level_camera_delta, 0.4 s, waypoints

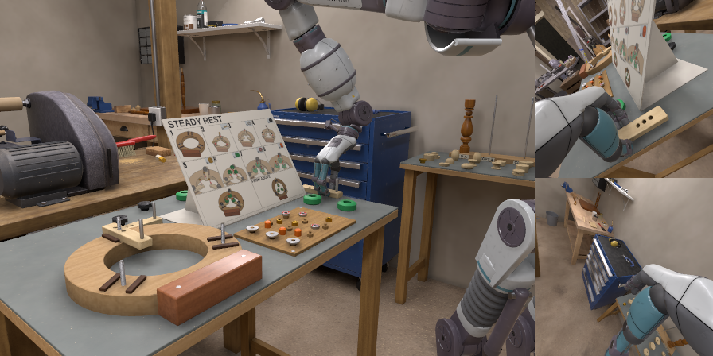R 532 -200 1516, 0 100 0, -5 0 100, 119, tips 21 -14 152, 30 130 154, 6 130 155. L 188 347 1258, 0 100 0, 65 0 76, 26, tips 22 -34 153, 34 -81 154, 9 -81 155. Base. Camera 373, 0 24 97, 100 0 0

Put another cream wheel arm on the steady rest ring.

R500500500 L497476495500499501485t502477493i498510497m499511496 B500500500
